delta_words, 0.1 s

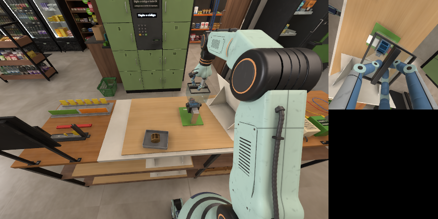R 210 406 554, 2 100 3, -7 -3 100, 15, tips 0 -11 147, 11 13 147, -12 13 148. Base. Head -4 48. Camera 1559, 0 74 67, 100 0 0

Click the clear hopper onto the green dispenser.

R left 1 down 1 away 1 tipaway 0 close 15t500508492i501496496m499496496 B500500500
